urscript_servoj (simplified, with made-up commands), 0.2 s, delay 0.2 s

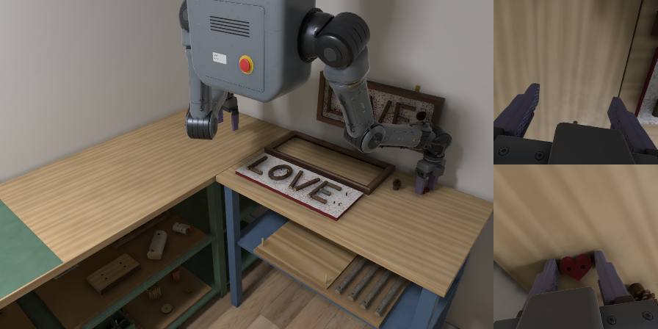R joints 23 2 20 57 27 -77 67, 510 -404 16, 0 0 -100, -92 39 0, 50. L joints -16 -9 29 120 -1 -101 -38, 286 390 130, 0 0 -100, -14 -99 0, 94. Torso joints 645. Base. Camera -830 -703 869, 64 57 -52, 65 -76 -2
right: servoj([0.3939, 0.0361, 0.3407, 0.9912, 0.4767, -1.3510, 1.1720])
right: rq_move(119)
left: servoj([-0.2741, -0.1634, 0.5139, 2.0920, -0.0117, -1.7700, -0.6650])
left: rq_move(0)
set_torso([0.645])
set_base([0.000, 0.000, 0.0000])

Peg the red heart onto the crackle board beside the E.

right: servoj([0.3955, 0.0359, 0.3421, 0.9873, 0.4755, -1.3476, 1.1724])
right: rq_move(228)
set_base([0.000, 0.000, 0.0001])
